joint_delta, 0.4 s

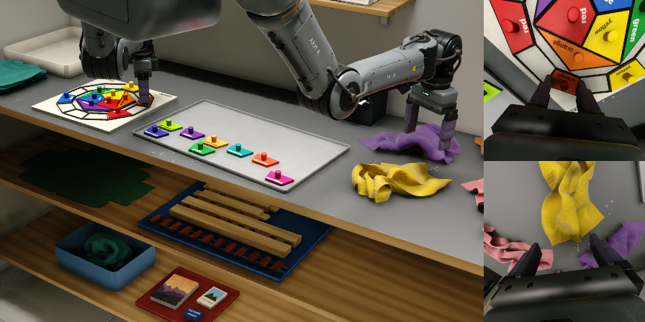R joints 32 -1 -1 64 3 -96 7, 607 -236 124, 0 0 -100, 15 99 0, 94. L joints 7 7 44 80 -1 -90 -76, 365 559 35, 0 0 -100, 53 85 0, 47. Torso joints 558. Base. Camera -629 -980 768, 59 66 -46, 75 -66 2

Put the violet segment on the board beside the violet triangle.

R500500500500500500500500 L482476492584474446477500 B500500500
